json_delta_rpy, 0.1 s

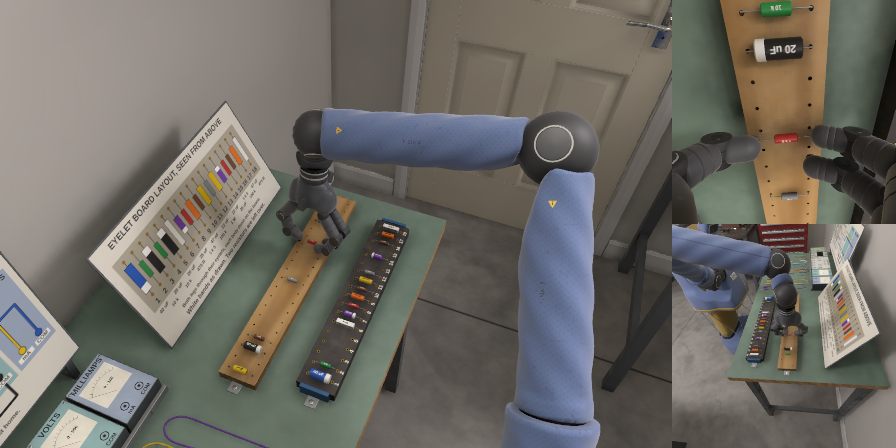R 662 -628 889, -1 21 -98, -100 9 3, 42, tips 0 -33 159, 15 33 160, -15 29 159. Base. Camera 232 147 1945, 28 -60 -75, -91 -42 0

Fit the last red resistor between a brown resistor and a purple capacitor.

{"arm": {"position": {"x": -3.9, "y": -2.0, "z": 8.8}, "grip": 0.18}}
